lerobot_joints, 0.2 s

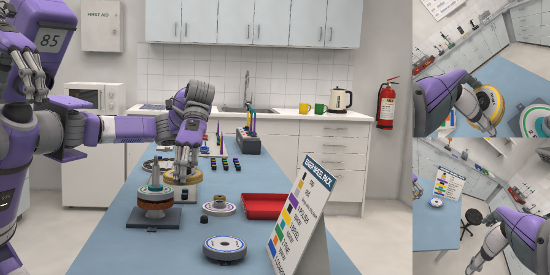R joints 38 132 45 114 -56 80 -132, 371 -198 363, 0 0 -100, 100 0 0, 96, tips 15 -12 123, 21 106 124, 4 106 125, -13 107 122. L joints 113 58 -54 103 107 -83 -19, 489 178 159, -3 -3 -100, -39 92 -1, 95, tips 15 9 124, 24 -101 126, 6 -100 126, -10 -43 56. Torso joints 347. Base. Camera 1038 -720 427, -47 87 -17, 88 48 3
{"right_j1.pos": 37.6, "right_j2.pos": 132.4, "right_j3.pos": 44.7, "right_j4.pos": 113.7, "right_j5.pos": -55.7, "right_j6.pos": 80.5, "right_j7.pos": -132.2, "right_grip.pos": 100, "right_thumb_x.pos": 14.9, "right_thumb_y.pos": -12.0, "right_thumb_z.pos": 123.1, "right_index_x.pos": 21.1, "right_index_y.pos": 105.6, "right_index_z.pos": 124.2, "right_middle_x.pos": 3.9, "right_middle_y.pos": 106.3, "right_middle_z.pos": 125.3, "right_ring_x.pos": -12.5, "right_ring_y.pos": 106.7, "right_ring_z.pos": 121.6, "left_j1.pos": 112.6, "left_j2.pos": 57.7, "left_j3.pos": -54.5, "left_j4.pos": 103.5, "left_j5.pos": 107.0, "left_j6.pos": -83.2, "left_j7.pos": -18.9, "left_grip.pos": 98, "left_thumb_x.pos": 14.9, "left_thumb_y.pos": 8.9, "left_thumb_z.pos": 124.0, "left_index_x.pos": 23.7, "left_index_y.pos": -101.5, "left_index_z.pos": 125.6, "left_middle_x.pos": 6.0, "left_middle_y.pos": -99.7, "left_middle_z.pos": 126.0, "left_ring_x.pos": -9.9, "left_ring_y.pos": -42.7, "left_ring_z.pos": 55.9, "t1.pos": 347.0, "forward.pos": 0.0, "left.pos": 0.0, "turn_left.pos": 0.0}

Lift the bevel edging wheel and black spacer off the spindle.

{"right_j1.pos": 37.7, "right_j2.pos": 132.4, "right_j3.pos": 44.8, "right_j4.pos": 113.5, "right_j5.pos": -55.6, "right_j6.pos": 80.7, "right_j7.pos": -132.3, "right_grip.pos": 100, "right_thumb_x.pos": 14.9, "right_thumb_y.pos": -12.0, "right_thumb_z.pos": 123.1, "right_index_x.pos": 21.1, "right_index_y.pos": 105.6, "right_index_z.pos": 124.2, "right_middle_x.pos": 3.9, "right_middle_y.pos": 106.3, "right_middle_z.pos": 125.3, "right_ring_x.pos": -12.6, "right_ring_y.pos": 106.7, "right_ring_z.pos": 121.6, "left_j1.pos": 107.9, "left_j2.pos": 54.1, "left_j3.pos": -56.7, "left_j4.pos": 98.1, "left_j5.pos": 105.8, "left_j6.pos": -80.5, "left_j7.pos": -30.1, "left_grip.pos": 83, "left_thumb_x.pos": 16.8, "left_thumb_y.pos": -32.1, "left_thumb_z.pos": 126.3, "left_index_x.pos": 22.1, "left_index_y.pos": -81.6, "left_index_z.pos": 128.6, "left_middle_x.pos": 6.1, "left_middle_y.pos": -82.3, "left_middle_z.pos": 125.9, "left_ring_x.pos": -9.9, "left_ring_y.pos": -42.8, "left_ring_z.pos": 55.9, "t1.pos": 346.0, "forward.pos": 0.0, "left.pos": -0.2, "turn_left.pos": 0.0}
